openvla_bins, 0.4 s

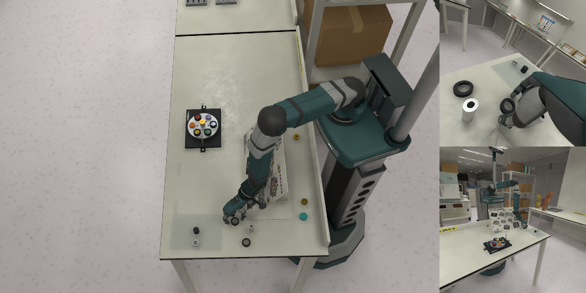R 63 305 1742, 11 69 71, -97 24 -8, 29, tips 15 16 125, 15 77 126, 6 44 74. Base. Camera 2565, -6 -52 -85

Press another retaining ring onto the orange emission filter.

128 130 131 128 128 128 77 128 130 129 128 126 129 128 128 128 128 128 128
